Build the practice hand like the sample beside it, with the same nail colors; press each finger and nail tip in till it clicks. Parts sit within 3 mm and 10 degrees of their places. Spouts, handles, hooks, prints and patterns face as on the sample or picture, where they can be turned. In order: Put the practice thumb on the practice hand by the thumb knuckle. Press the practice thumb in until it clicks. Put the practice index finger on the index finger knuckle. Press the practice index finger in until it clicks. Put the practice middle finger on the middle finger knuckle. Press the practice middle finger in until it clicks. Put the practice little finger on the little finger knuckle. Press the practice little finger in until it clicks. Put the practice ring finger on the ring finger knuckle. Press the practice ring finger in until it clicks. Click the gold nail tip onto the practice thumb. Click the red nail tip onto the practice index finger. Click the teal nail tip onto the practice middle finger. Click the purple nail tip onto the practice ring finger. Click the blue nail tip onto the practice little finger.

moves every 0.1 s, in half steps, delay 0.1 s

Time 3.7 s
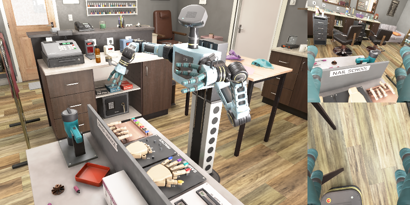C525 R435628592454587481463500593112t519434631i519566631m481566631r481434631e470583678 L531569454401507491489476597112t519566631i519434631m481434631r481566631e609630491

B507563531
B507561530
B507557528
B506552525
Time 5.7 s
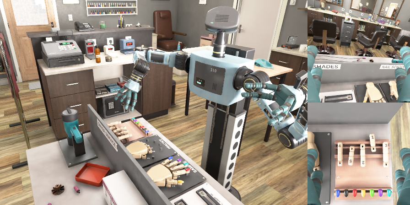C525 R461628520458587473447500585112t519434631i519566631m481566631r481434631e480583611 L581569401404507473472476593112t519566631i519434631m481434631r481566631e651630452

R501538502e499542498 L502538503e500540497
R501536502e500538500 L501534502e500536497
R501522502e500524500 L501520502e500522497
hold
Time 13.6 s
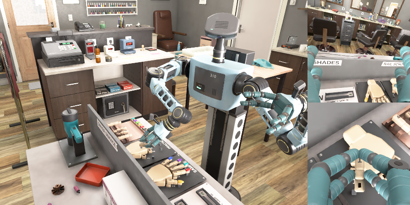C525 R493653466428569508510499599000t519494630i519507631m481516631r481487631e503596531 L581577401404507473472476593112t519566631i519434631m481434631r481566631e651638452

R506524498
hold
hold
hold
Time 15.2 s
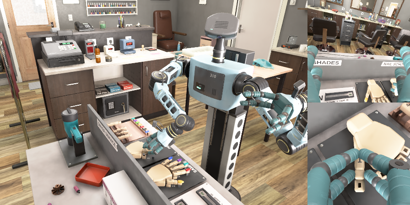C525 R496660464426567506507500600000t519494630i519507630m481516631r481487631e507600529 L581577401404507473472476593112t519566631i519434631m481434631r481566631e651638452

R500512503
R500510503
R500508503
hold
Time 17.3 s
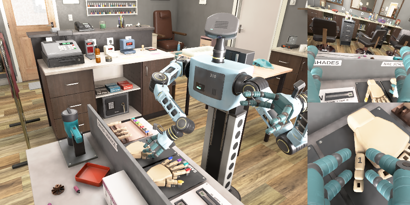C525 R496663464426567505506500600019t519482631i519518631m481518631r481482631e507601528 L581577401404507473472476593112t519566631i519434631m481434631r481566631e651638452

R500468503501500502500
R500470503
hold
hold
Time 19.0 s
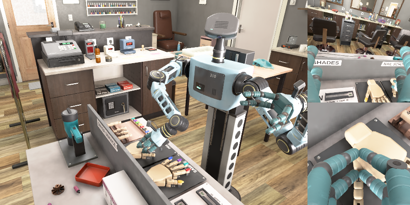C525 R489660465426566507510500599000t519494632i519507632m481507631r481493631e504600530 L581577401404507473472476593112t519566631i519434631m481434631r481566631e651637452

R502528503
R501530504
Rt500504498i500494497
hold
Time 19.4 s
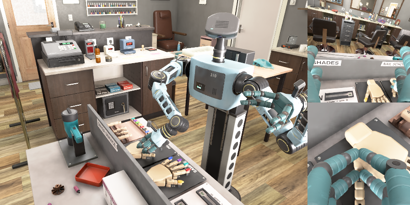C525 R488660465425566507511502599000t519494631i519506632m481508632r481494630e505600530 L582576402404507473472476593112t519566631i519434631m481434631r481566631e651637452

Rt500503498r500505499
Ri500495497m500493497
R501524504
R500506507t500499500i500500499m500497498r500501500
R497486512t500491500i500507500m500505499r500493501
R487468522503502498500t500487500i500512500m500510499r500489501
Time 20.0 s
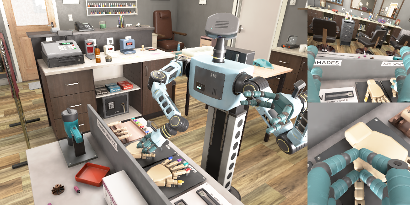C525 R488660465426566507510501599000t519493631i519507631m481507631r481493630e505600530 L581577401404507473472476593112t519566631i519434631m481434631r481566631e651638452

R476450535500512497500m500510500r500489501
R467450549500534493500m500507500
R458462561498556487500e486474511 Le501500502
R452480563495576484500e498468501 Le500500500
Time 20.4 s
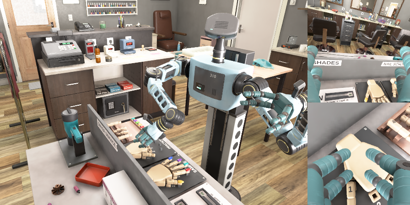C525 R484653472429569516522501598021t519481631i519518631m481517631r481482631e500596533 L581576401404507473472476593112t519566631i519434631m481434631r481566631e651638452

R452490563491586482500e502468499 Le500500500
R455494563489592481500t500501500e500476500
R456496565485594484500
R458498568484596485500
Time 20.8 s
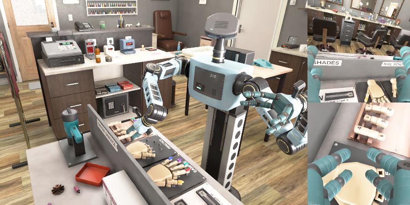C525 R476651483454577543568500573021t519481631i519519631m481518631r481482631e499591534 L581577401404507473472476593112t519566631i519434631m481434631r481566631e651637452

R458500568482596489500e468502531 Le502500499
R460502567480594490500e461500544
R462500566478594494500e452498556
R463500565478594497500
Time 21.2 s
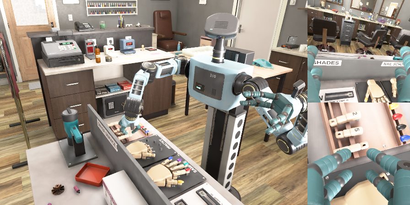C525 R470652495488586551597500522021t519482631i519519631m481518631r481482631e493591540 L581577401404507473472476593112t519566631i519434631m481434631r481566631e651637452

R464500566478594501500
R465502563478594504500
R466502562480594507500
R465506561482594509500
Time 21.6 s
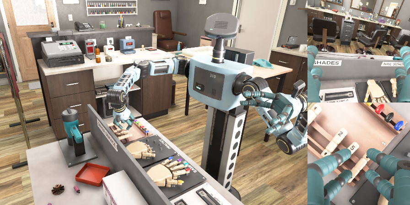C525 R464652506514592537593500464021t519482631i519519631m481518631r481482631e483590555 L581577401404507473472476593112t519566631i519434631m481434631r481566631e651638452

R465510561483592510500
R464518559486578511500
R466528555490558510500
R475534541495534506500
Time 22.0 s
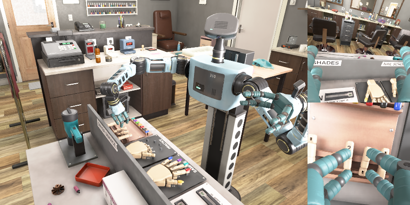C525 R458655516522596517563500422021t519482631i519519631m481518631r481482631e477591574 L581576401404507473472476593112t519566631i519434631m481434631r481566631e651638452

R483534525
R493524510
hold
hold
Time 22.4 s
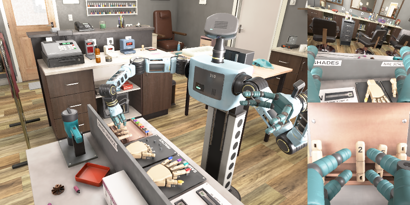C525 R455660520522597514554500416021t519482631i519519631m481518631r481482631e476593580 L581577401404507473472476593112t519566631i519434631m481434631r481566631e651638452

hold
hold
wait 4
R506510501
R507522500
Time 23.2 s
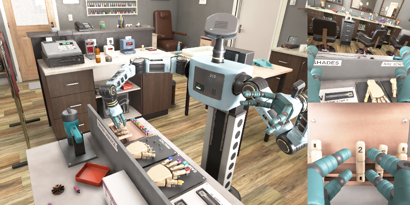C525 R455660520522597514554500416021t519482631i519519631m481518631r481482631e476593580 L581577401404507473472476593112t519566631i519434631m481434631r481566631e651638452

R504528499
R503524500
R501514502
hold
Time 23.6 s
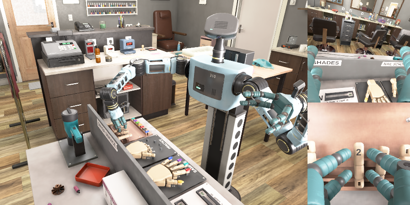C525 R455665519522597514554500416021t519482631i519519631m481518631r481482631e476595579 L581577401404507473472476593112t519566631i519434631m481434631r481566631e651638452

hold
hold
Rt500505500i500495500m500495500r500506500
hold
Rt500505500i500495500r500506500
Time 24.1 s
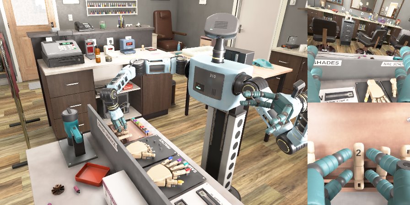C525 R455665519522597514554500416017t519484631i519517631m481516631r481484632e476595579 L581577401404507473472476593112t519566631i519434631m481434631r481566631e651638452

Rt500505500i500495500m500500501r500501499
Rt500505500i500495500m500501500r500501499
Rt500505500i500495500m500500499
Rt500504498i500493497m500491497r500509497
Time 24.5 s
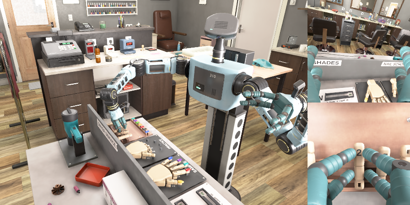C525 R455665519522597514554500416008t519489631i519513632m481516632r481485631e476595579 L581577401404507473472476593112t519566631i519434631m481434631r481566631e651638452

Rt500504497i500492496m500488496r500511496
R501498502t500505497i500490495r500512496
R501488502t500504499m500488496r500513496
R501472502t500505498i500492497m500487495r500514495
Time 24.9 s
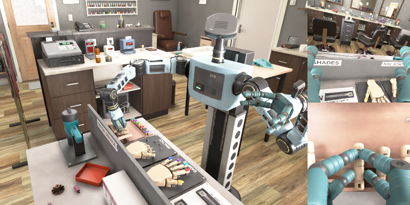C525 R455665519522597514554500416000t519492629i519508629m481514631r481487631e476595579 L581577401404507473472476593112t519566631i519434631m481434631r481566631e651638452

R504452499500496500500t500506498i500491496m500485495r500515494
R514438495500490500500t500506497i500490495m500484494r500517493
R528440484500472500500t500507497i500488495m500483493r500518492
R542452476502450499500t500508496i500487494m500482492r500519491
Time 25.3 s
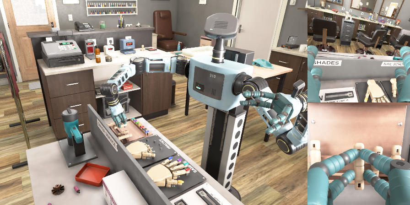C525 R457657518521597515558500418000t519493630i519508630m481514631r481487631e476592580 L581577401404507473472476593112t519566631i519434631m481434631r481566631e651638452

R550472470502428499500i500486493m500481491r500520491e507478465
R551488467500412500500t500509495i500485492m500479490r500521490
R549498469500402500500t500510495i500483491m500478490r500522489
R548498467500398500500t500511495i500482491m500477489r500523489
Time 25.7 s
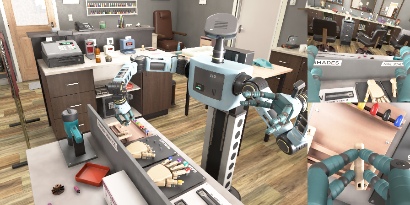C525 R465652513512597523588500452000t519493630i519508630m481514631r481487631e477588575 L581577401404507473472476593112t519566631i519434631m481434631r481566631e651638452

R548498467502398499500t500512494i500481490m500476488r500524488
R547500465500400500500i500480489m500475487r500526487
R547500463499400498500t500513493i500479488m500474486r500527486
R547500460499400498500t500514493i500478487m500473486r500528485
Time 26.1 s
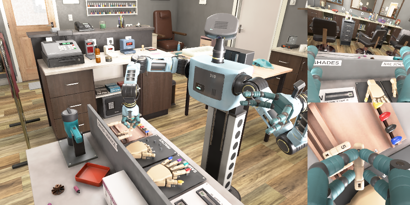C525 R473652506497596526599500513000t519493630i519508630m481514631r481487631e478587569 L581577401404507473472476593112t519566631i519434631m481434631r481566631e651638452

R546498458500400500500t500515492i500477486m500472485r500529484
R548498457500400500500i500476485m500471484r500530483
R549500456500398500500t500516491i500475484m500469482r500531482
R551500455499398498500t500517491i500474484e511490474
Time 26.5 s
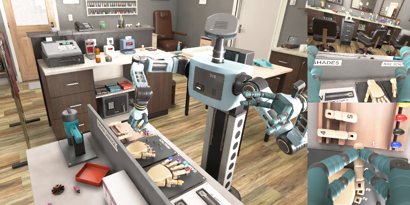C525 R481652498482596520573499569000t519493630i519508630m481514631r481488631e480586563 L581577401404507473472476593112t519566631i519434631m481434631r481566631e651638452

R553500453499400498500i500473483m500468481r500532481
R554498452499400498500
R559498452499400498500
R562502449497402500500
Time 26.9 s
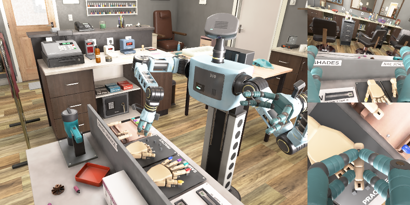C525 R490652489475597506518499598000t519493630i519508630m481513631r481488631e482585558 L581577401404507473472476593112t519566631i519434631m481434631r481566631e651638452

R566512451497418500500
R562526456498438501500
R545536469500466500500
R525538484
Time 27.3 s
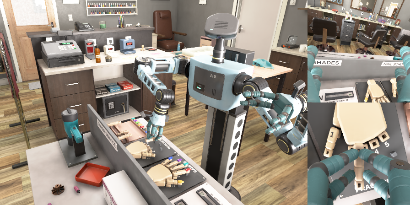C525 R501655480475597493471499596000t519493630i519508630m481513631r481488631e484586553 L581577401404507473472476593112t519566631i519434631m481434631r481566631e651638452

R512526496499496498500
R504512502t500512494i500480489m500476488r500525487
Ri500481490r500524488
R500500503
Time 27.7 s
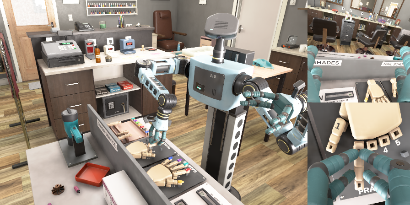C525 R504659478476597492467499594000t519493630i519508630m481514631r481488631e486589550 L581577401404507473472476593112t519566631i519434631m481434631r481566631e651637452

hold
hold
R501506504500500503500
R501514504499498506500
R501516504498498507500
